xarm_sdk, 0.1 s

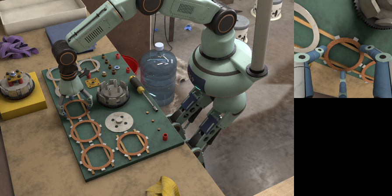R 623 12 42, 0 0 -100, 3 100 0, 94, tips 0 -54 147, 48 27 147, -48 27 147. Base. Camera 785 989 940, -33 -67 -67, -90 44 0
arm.set_servo_cartesian([623.3, 11.6, 42.0, 179.8, 0.0, 178.2])
arm.set_gripper_position(562)
arm.move_thumb(0.0, -54.2, 146.9)
arm.move_index(48.2, 26.8, 146.8)
arm.move_middle(-48.4, 27.4, 146.8)
base.move(0.0, 0.0, 0.0)

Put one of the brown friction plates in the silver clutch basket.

arm.set_servo_cartesian([623.8, 11.3, 43.5, 179.9, -0.1, 178.2])
arm.set_gripper_position(476)
arm.move_thumb(0.0, -44.4, 146.6)
arm.move_index(32.3, 18.8, 145.7)
arm.move_middle(-33.4, 19.5, 145.8)
base.move(-0.1, 0.0, 0.0)
